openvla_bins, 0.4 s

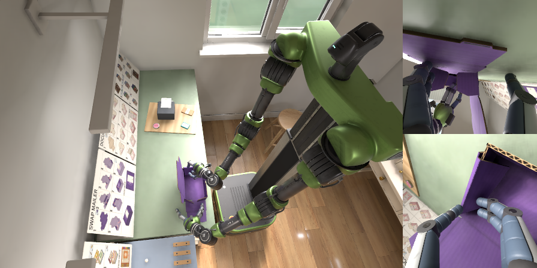R -69 220 1415, -49 12 86, 41 90 12, 25, tips 0 -21 145, 12 20 147, -12 21 147. L -66 434 1338, -14 -38 91, -99 13 -9, 126, tips 0 76 145, 12 -75 146, -12 -73 147. Base. Camera 1387, 6 -52 -85

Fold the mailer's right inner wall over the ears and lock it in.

131 128 132 175 125 88 54 128 128 128 128 128 128 128 128 128 128 128 128 128 128 128 238 128 128 128 128 128 128 128 128 128 128 128 128
